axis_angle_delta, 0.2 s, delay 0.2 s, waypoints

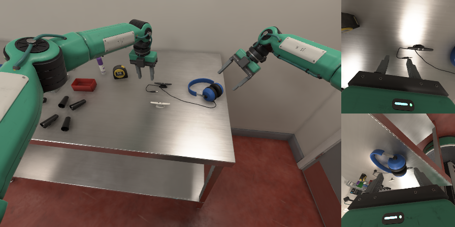R 742 -242 950, -7 58 -81, -74 -57 -34, 88. L 793 125 926, 0 0 -100, -21 -98 0, 50. Camera 137 -1 1399, 67 1 -75, 1 -100 0

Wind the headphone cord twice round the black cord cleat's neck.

right position: -1.6 -0.6 3.4; rotation: -0.51 -0.40 0.76 0.3
left position: -2.7 0.4 3.2; rotation: 0.22 0.95 -0.24 0.4; gripper: 7.1
